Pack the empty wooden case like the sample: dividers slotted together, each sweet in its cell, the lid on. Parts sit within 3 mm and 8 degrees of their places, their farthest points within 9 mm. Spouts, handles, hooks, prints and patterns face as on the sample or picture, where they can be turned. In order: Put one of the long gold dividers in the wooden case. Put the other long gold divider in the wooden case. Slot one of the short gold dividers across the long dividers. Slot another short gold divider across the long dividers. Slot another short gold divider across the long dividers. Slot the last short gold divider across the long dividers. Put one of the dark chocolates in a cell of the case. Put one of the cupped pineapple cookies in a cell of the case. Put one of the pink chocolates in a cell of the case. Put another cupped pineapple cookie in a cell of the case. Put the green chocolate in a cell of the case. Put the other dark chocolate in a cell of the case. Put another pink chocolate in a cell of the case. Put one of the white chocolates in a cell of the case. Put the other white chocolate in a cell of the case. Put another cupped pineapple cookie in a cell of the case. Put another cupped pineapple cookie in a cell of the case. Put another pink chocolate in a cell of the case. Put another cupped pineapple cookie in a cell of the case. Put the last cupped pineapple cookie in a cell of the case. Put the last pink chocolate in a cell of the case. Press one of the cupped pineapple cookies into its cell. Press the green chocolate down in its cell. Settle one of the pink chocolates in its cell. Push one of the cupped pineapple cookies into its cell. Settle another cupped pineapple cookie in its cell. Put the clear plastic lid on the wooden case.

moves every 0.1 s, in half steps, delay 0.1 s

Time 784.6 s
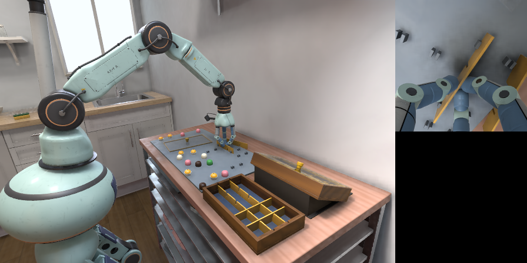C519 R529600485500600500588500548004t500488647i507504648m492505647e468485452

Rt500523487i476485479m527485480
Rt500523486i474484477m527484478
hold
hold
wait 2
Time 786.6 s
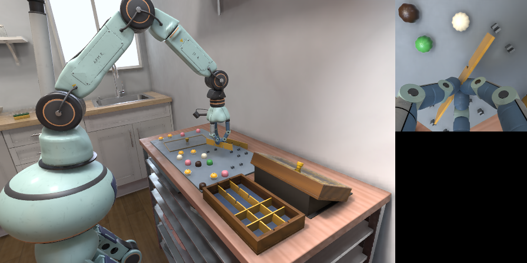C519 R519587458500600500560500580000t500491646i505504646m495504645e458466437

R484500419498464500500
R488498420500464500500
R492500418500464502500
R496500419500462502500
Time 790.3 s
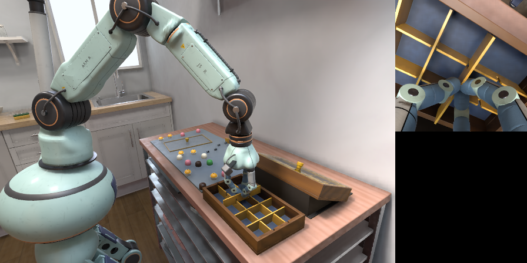C519 R530596382502600500454501589000t500491646i505504646m495504645e469474402

R500512500
R500512500
R500512500
R500514500
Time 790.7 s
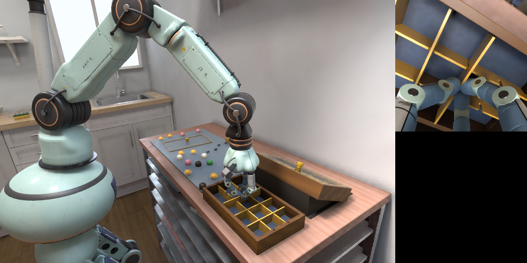C519 R530598382502600500453501589000t500491646i505504646m495504645e470475401

R500514500
R500510500
R500506500
hold
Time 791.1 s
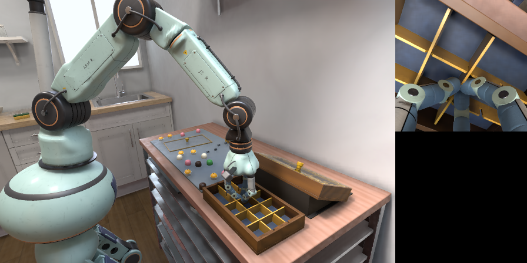C519 R530600382502600500453501589000t500491646i505504646m495504645e470476401

hold
R500500500
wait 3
Rt500514492i484490488m517490488
Rt500502499i497498498m503498498
Rt500498500i502501500m498501500
Rt500496500i504502500m496502500
Rt500496500i504502500m495502500
Rm497501500
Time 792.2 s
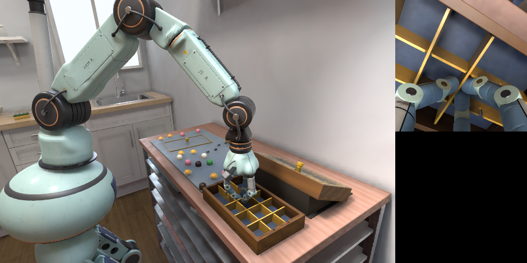C519 R530600382502600500454501589005t500487646i507505646m492506645e470476401

Rt500499500i503501500
Rt500501500
Ri503501501
Rm498501501
Ri504501502
Rm497501501
R500498500i504501502
R500490500i504501502
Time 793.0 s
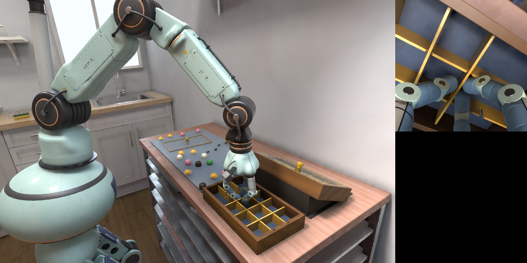C519 R530600382502600500454501589007t500487646i509506645m492506645e470476401

R500480502i504501502
R499468510500504500500i503501500
R497462528500510500500t500499500i501501499m499500500
R495466556500518500500
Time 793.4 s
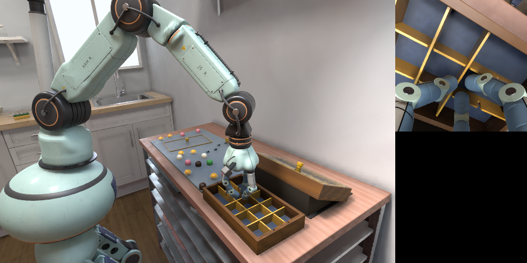C519 R530595384502600500456501590011t500487646i513507647m489507646e467472404

R496478580500526500500m498501501
R496490596500532500500t500499500
R498496600500536502500
R499498603500536502500
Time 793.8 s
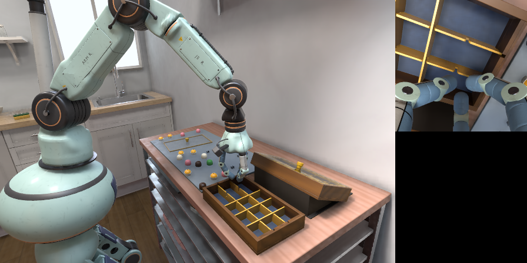C519 R529591399503600500472501596013t500486646i513508646m488507646e465469411

R503500603500536500500
R505500603502536500500
R507500604502536500500
R509502604500538500500
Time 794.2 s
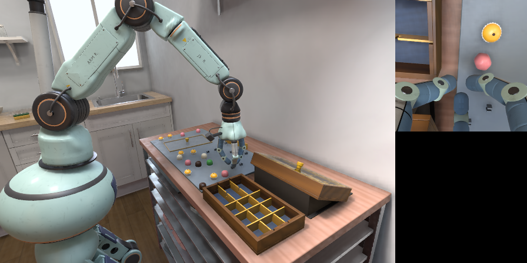C519 R529590422502600499499501600014t500485646i513508646m487508647e464469422

R512500602500536500500
R514500602502536500500
R518500603502538500500
R519500603502538500500
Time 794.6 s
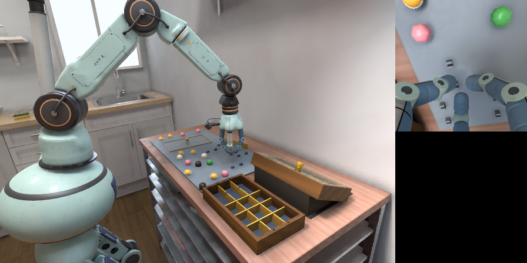C519 R531590445501600499527501596014t500485646i513508646m487508647e465472432

R521502603502536500500
R524502602500536500500
R526500600500536500500
R528502596502536500500
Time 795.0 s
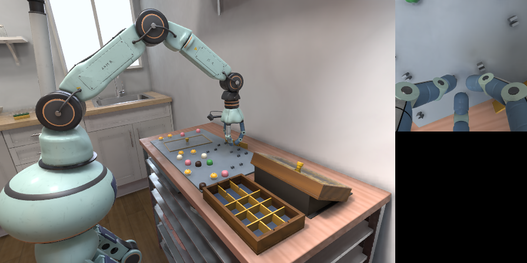C519 R536591469500600499553501585014t500485646i513508646m487508647e468480443

R529504592502534500500
R527508578502524498500
R521510561500516498500
R512512536
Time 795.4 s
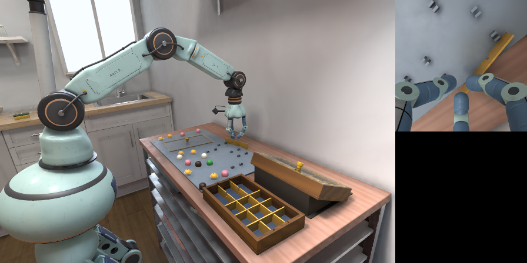C519 R542591488500600500571500570014t500485646i513508646m487508647e472492452

R506510517502502500500
R503506504
hold
R500500500
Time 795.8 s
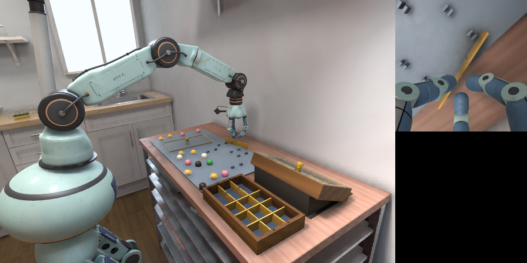C519 R543593493500600500574500568014t500485646i513508646m487508647e473497455

hold
R500502500t500497500i503501500m497501500
R502510502
R502518502
R502524502
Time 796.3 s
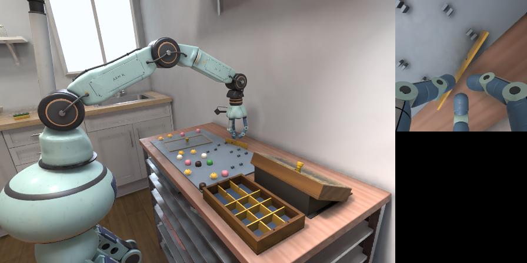C519 R543595494500600500574500568018t500483646i515508646m485508647e474499455

R500524500
R498518500
R496510498
R498506500
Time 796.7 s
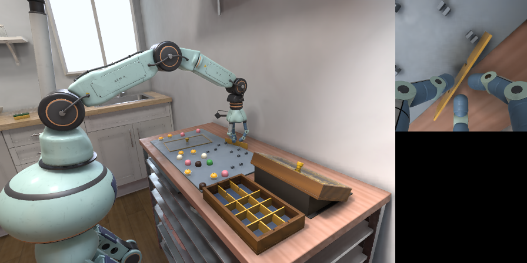C519 R543599494500600500574500568020t500482646i516509646m484509647e474501456

R500502500
hold
hold
Rt500505500i496498500m505498500
hold
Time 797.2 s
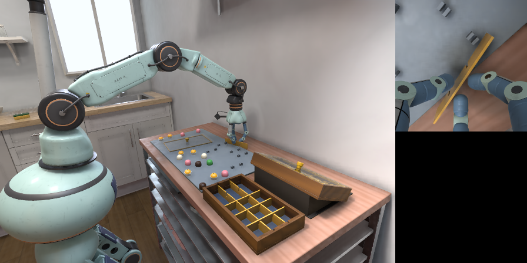C519 R543600494500600500574500568020t500482646i516509646m484509647e474501456

Rm505498500
Rt500505500i496498500m505497499
Rt500505500i496498500m505497499
Rm504497500
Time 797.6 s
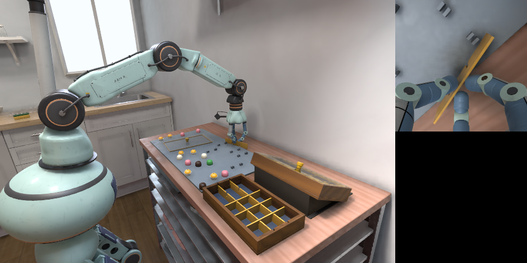C519 R543600494500600500574500568008t500488647i511506646m490506647e474501456

Rt500499500i496498500m499500500
Ri496497500m499500500
Ri495497500
Ri497498500
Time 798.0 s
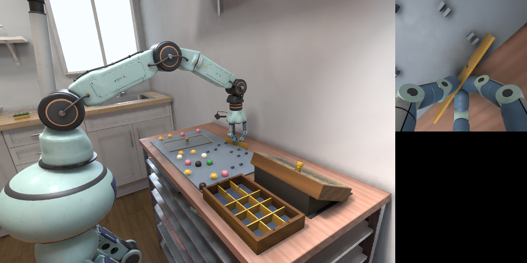C519 R543600494500600500574500568006t500488647i508505647m491506647e474501456

Rt500509496i492495494m510494495
Rt500518490i482489485m520488486
Rt500525485i475484477m528484477
Rt500522486
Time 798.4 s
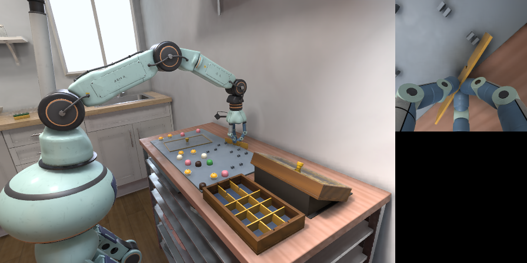C519 R543600494500600500574500568000t500490646i505504645m494504645e474501456

Ri476485479m525485479
hold
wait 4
R500496500
R500486500
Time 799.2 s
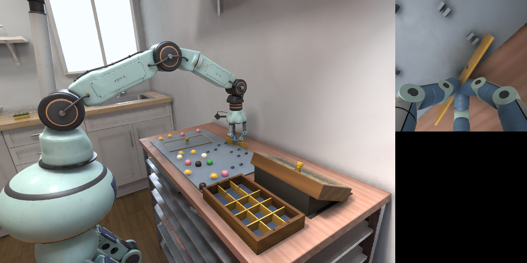C519 R543600494500600500574500568000t500491646i505504645m494504645e474501456

R498474498
R497460496
R492454487500494500500
R478458467500486500500
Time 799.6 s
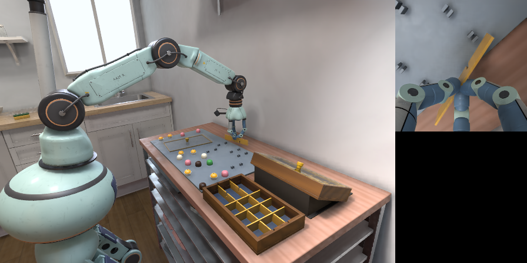C519 R543594493500600500574500568000t500491646i505504645m494504645e473497455

R462470445500476502500
R453482426500468502500
R448490413500464500500
R451496407500464500500
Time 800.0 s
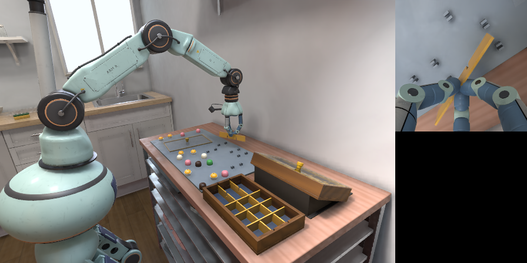C519 R534587480500600500558500581000t500491646i505504645m494504645e466478446

R455498408500462502500
R461500409500462502500
R467500407498462502500
R471500406498462502500
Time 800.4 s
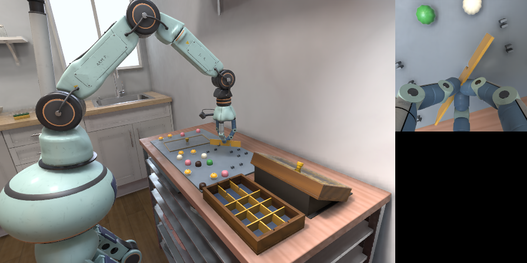C519 R526587462500600501536499593000t500491646i505504645m494504645e462470439

R476500404500462500500
R480498403500462500500
R486498402500462502500
R492500402500462502500
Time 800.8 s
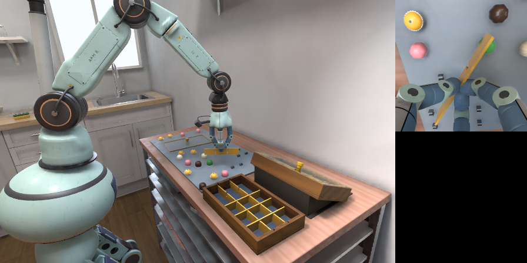C519 R521587441500600501508499600000t500491646i505504645m494504645e458464429

R498502403498464500500
R502500402498464500500
R506500400500462500500
R510502401500462500500
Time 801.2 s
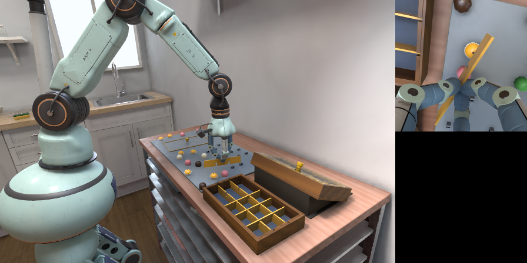C519 R520587418500600500480500598000t500491646i505504645m494504645e459463420

R514504403498466500500
R516508417498472500500
R514512437500480500500
R509514463
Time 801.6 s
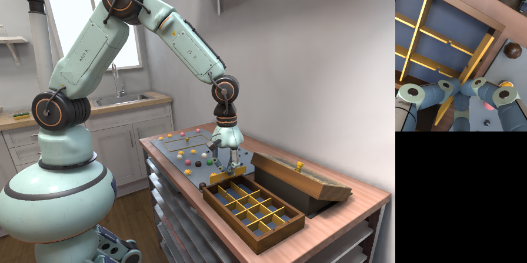C519 R523588398500600500456500590000t500491646i505504645m494504645e461465411

R504512480
hold
R500502500498500500500
hold
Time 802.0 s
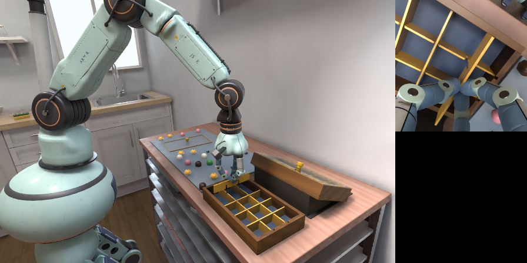C519 R524590392500600500453500588000t500491646i505504645m494504645e463467408

hold
R500502500498502500500
R500502500496504498500
R500504500
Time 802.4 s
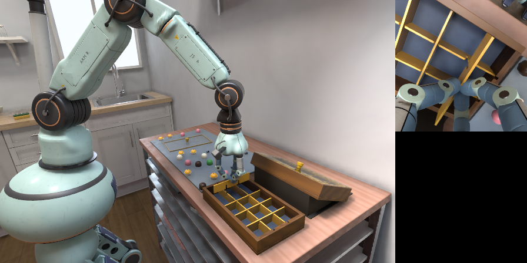C519 R524590392500600499453501588000t500491646i505504645m494504645e463467408

R500504500498502498500
R502504500498502500500
hold
hold
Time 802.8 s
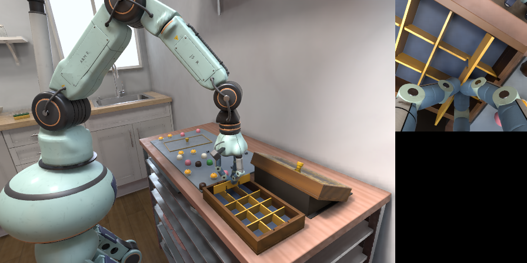C519 R524591392501600497455503589000t500491646i505504645m494504645e464467409

hold
R500502500
R500506500
R500510500
R500510500
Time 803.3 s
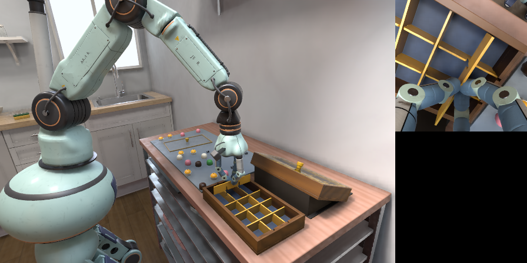C519 R524592392501600497455503589000t500491646i505504645m494504645e464468408

R500510500
R500510500
R500510500
R500512500
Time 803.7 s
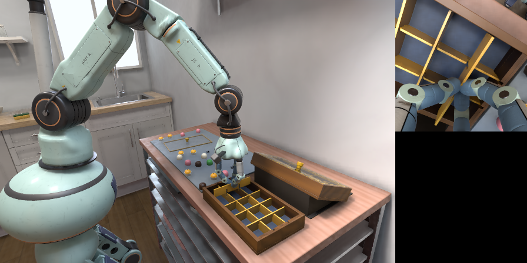C519 R524594392501600497455503589000t500491646i505504645m494504645e465469408

R500512500
R500510500
R500512500
R500512500
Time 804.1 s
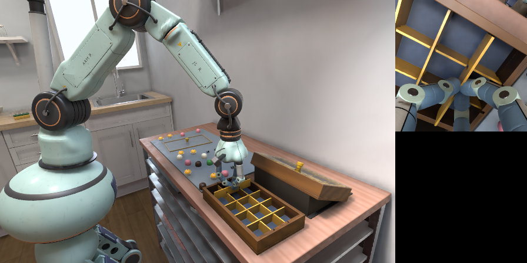C519 R524596392501600497455503589000t500491645i505504645m494504645e466470408

R500512500
R500512500
R500514500
R500514500
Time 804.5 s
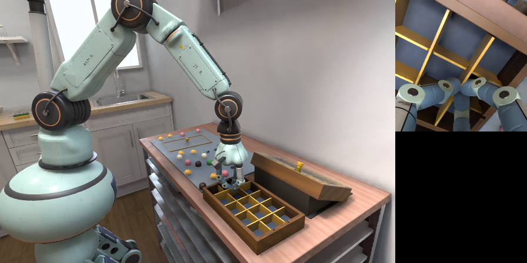C519 R524599392501600497455503589000t500491645i505504645m494504645e467472408

R500510500
hold
hold
Rt500516491i481488485m519488486
Rt500506497i493496496m507496496
